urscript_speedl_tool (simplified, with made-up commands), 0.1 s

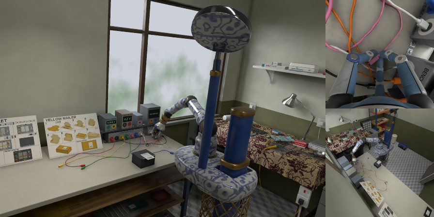R -3 800 1991, -40 92 0, -42 -19 89, 10, tips 0 -15 146, 7 4 147, -13 8 147. Base. Camera 818, 2 26 97, 100 -9 0

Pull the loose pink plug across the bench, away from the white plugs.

speedl(in_tool([0.039, 0.025, 0.010, 0.00, 0.00, 0.00]), a=5)
rq_move(241)
set_thumb([0.000, 0.000, 0.000])
set_index([-0.013, -0.008, 0.001])
set_middle([0.000, 0.000, 0.000])
set_base([0.000, 0.000, 0.00])
